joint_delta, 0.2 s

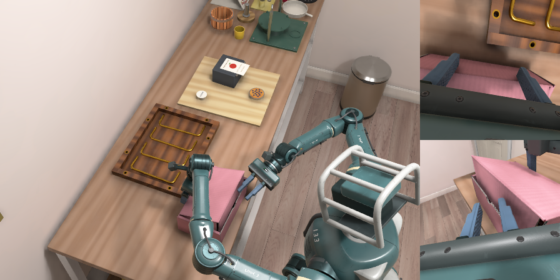R joints 78 62 -83 129 -76 19 -28, 406 -34 113, 28 92 -28, 96 -25 12, 29. L joints 100 14 -90 70 -92 85 63, 585 35 85, 25 -6 -97, 10 -99 8, 100. Torso joints 287. Base. Camera 57 747 1436, 34 -54 -77, -85 -53 0

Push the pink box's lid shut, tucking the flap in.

R503512484520465488532501 L500500500501502501496500 B500500500
